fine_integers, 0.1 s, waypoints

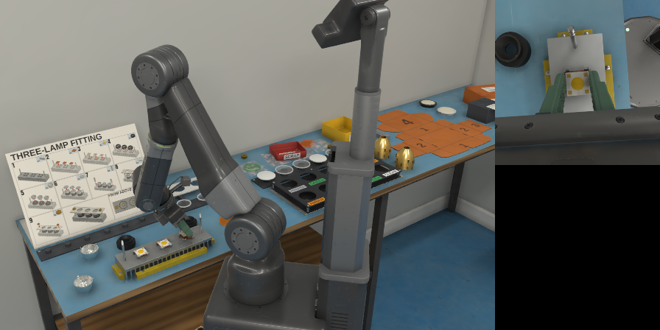R 313 -220 69, -34 -33 -88, -70 72 0, 29. Base. Camera -124 1055 975, 17 -87 -46, -98 -19 -1
31309,-21973,6912,10088,-24783,2505,2900,0,0,0

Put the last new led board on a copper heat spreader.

31181,-22063,5941,10112,-24765,2554,3900,0,3,0
